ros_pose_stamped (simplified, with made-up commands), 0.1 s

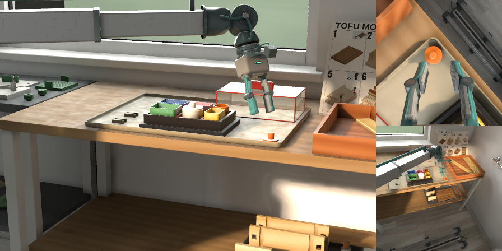R 441 -892 92, -27 -32 -91, -78 63 1, 36. Base. Camera -1052 -1285 467, 90 36 -27, 37 -93 0
pose: {position: {x: 0.4405, y: -0.8918, z: 0.0921}, orientation: {x: 0.421, y: -0.881, z: 0.091, w: 0.196}}
gripper: {position: 0.0358}
base: {forward: 0.0000, left: 0.0000, turn_left: 0.000}

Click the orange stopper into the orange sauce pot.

pose: {position: {x: 0.4347, y: -0.9195, z: 0.0755}, orientation: {x: 0.378, y: -0.898, z: 0.087, w: 0.207}}
